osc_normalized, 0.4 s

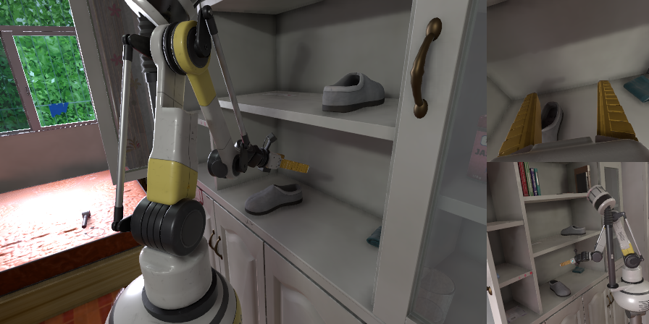R 353 492 236, 73 57 -36, 60 -80 -4, 111. Camera 245 -497 603, -9 94 -34, 100 7 -6

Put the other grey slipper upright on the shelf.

[-0.130, 0.349, -0.437, -0.216, 0.294, -0.099, -1.00]
